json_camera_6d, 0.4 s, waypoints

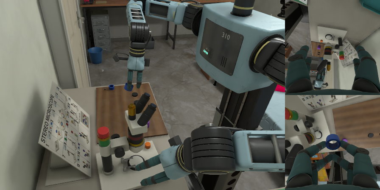R -36 -40 886, -10 86 49, -2 -50 87, 27, tips 18 -20 130, 19 24 132, -19 4 126, -19 -5 126. L 58 178 546, -26 39 88, -89 27 -38, 112, tips 19 66 131, 19 -66 131, -19 -66 131, -19 66 131. Base. Camera 811, 1 -81 -59
{"right": {"position": [-0.036, -0.040, 0.886], "rotation": [-0.995, -0.079, -0.068, -0.020, -0.499, 0.866], "gripper": 0.027, "thumb": [0.018, -0.020, 0.130], "index": [0.019, 0.024, 0.132], "middle": [-0.019, 0.004, 0.126], "ring": [-0.019, -0.005, 0.126]}, "left": {"position": [0.058, 0.178, 0.546], "rotation": [0.382, 0.882, -0.278, -0.887, 0.265, -0.377], "gripper": 0.112, "thumb": [0.019, 0.066, 0.131], "index": [0.019, -0.066, 0.131], "middle": [-0.019, -0.066, 0.131], "ring": [-0.019, 0.066, 0.131]}, "base": [0.000, 0.000, 0.000]}

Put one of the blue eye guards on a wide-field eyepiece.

{"right": {"position": [0.039, -0.054, 0.793], "rotation": [-0.953, -0.070, -0.296, -0.217, -0.528, 0.821], "gripper": 0.013, "thumb": [0.018, 0.013, 0.113], "index": [0.019, -0.026, 0.097], "middle": [-0.019, -0.025, 0.102], "ring": [-0.019, 0.025, 0.103]}, "left": {"position": [0.058, 0.178, 0.546], "rotation": [0.381, 0.882, -0.277, -0.887, 0.265, -0.378], "gripper": 0.112, "thumb": [0.019, 0.066, 0.131], "index": [0.019, -0.066, 0.131], "middle": [-0.019, -0.066, 0.131], "ring": [-0.019, 0.066, 0.131]}, "base": [0.000, 0.000, 0.000]}
